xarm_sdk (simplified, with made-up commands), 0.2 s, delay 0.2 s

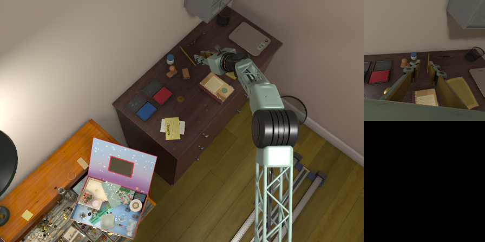R 1104 -496 197, 73 3 -68, 3 -100 -1, 30. Base. Camera 401 176 1561, 30 -26 -92, -55 -84 6
arm.set_servo_cartesian([1104.0, -496.4, 196.9, -179.1, -46.8, 1.3])
arm.set_gripper_position(146)
base.move(0.0, 0.0, 0.0)

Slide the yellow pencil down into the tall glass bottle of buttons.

arm.set_servo_cartesian([1149.2, -526.6, 121.1, -180.1, -47.9, 2.2])
base.move(0.1, -0.1, 0.0)
